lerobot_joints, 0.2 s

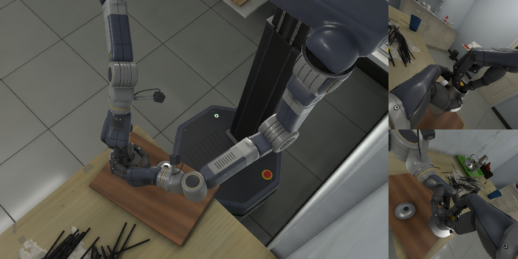R joints 33 75 -103 92 59 -44 25, 505 -24 157, -1 0 -100, 71 71 -1, 7, tips 15 36 124, 24 56 126, 6 59 125, -10 41 57, -21 41 52. L joints -1 11 -2 73 77 -56 -9, 506 -18 130, -12 -94 -31, -99 12 0, 50, tips 16 -15 124, 24 -80 126, 6 -80 126, -10 -43 56, -22 -42 51. Torso joints 623. Base. Camera 758 473 1363, -34 -31 -89, -79 60 9
{"right_j1.pos": 32.9, "right_j2.pos": 75.0, "right_j3.pos": -102.5, "right_j4.pos": 92.1, "right_j5.pos": 59.2, "right_j6.pos": -44.1, "right_j7.pos": 25.1, "right_grip.pos": 7, "right_thumb_x.pos": 15.2, "right_thumb_y.pos": 35.7, "right_thumb_z.pos": 124.2, "right_index_x.pos": 23.8, "right_index_y.pos": 56.3, "right_index_z.pos": 125.6, "right_middle_x.pos": 6.3, "right_middle_y.pos": 59.2, "right_middle_z.pos": 125.2, "right_ring_x.pos": -9.6, "right_ring_y.pos": 41.1, "right_ring_z.pos": 57.1, "right_little_x.pos": -21.5, "right_little_y.pos": 40.5, "right_little_z.pos": 51.9, "left_j1.pos": -0.8, "left_j2.pos": 10.8, "left_j3.pos": -1.9, "left_j4.pos": 72.9, "left_j5.pos": 77.4, "left_j6.pos": -55.5, "left_j7.pos": -9.4, "left_grip.pos": 52, "left_thumb_x.pos": 15.7, "left_thumb_y.pos": -14.8, "left_thumb_z.pos": 124.4, "left_index_x.pos": 23.7, "left_index_y.pos": -80.1, "left_index_z.pos": 125.9, "left_middle_x.pos": 5.6, "left_middle_y.pos": -80.1, "left_middle_z.pos": 125.8, "left_ring_x.pos": -10.2, "left_ring_y.pos": -42.6, "left_ring_z.pos": 56.0, "left_little_x.pos": -21.9, "left_little_y.pos": -41.8, "left_little_z.pos": 51.1, "t1.pos": 623.3, "forward.pos": 0.0, "left.pos": 0.0, "turn_left.pos": 0.0}

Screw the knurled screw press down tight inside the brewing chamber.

{"right_j1.pos": 30.0, "right_j2.pos": 70.0, "right_j3.pos": -99.7, "right_j4.pos": 95.9, "right_j5.pos": 38.9, "right_j6.pos": -58.7, "right_j7.pos": 54.6, "right_grip.pos": 0, "right_thumb_x.pos": 16.8, "right_thumb_y.pos": 48.6, "right_thumb_z.pos": 120.1, "right_index_x.pos": 22.0, "right_index_y.pos": 48.5, "right_index_z.pos": 122.7, "right_middle_x.pos": 5.9, "right_middle_y.pos": 52.0, "right_middle_z.pos": 122.2, "right_ring_x.pos": -10.6, "right_ring_y.pos": 42.1, "right_ring_z.pos": 56.1, "right_little_x.pos": -21.5, "right_little_y.pos": 41.5, "right_little_z.pos": 51.0, "left_j1.pos": -0.7, "left_j2.pos": 10.7, "left_j3.pos": -1.8, "left_j4.pos": 72.9, "left_j5.pos": 77.4, "left_j6.pos": -55.6, "left_j7.pos": -9.5, "left_grip.pos": 37, "left_thumb_x.pos": 17.1, "left_thumb_y.pos": -34.7, "left_thumb_z.pos": 121.2, "left_index_x.pos": 22.6, "left_index_y.pos": -67.7, "left_index_z.pos": 124.4, "left_middle_x.pos": 5.9, "left_middle_y.pos": -69.5, "left_middle_z.pos": 123.3, "left_ring_x.pos": -10.6, "left_ring_y.pos": -42.1, "left_ring_z.pos": 55.8, "left_little_x.pos": -21.5, "left_little_y.pos": -41.8, "left_little_z.pos": 51.0, "t1.pos": 623.2, "forward.pos": -0.1, "left.pos": 0.0, "turn_left.pos": 0.0}
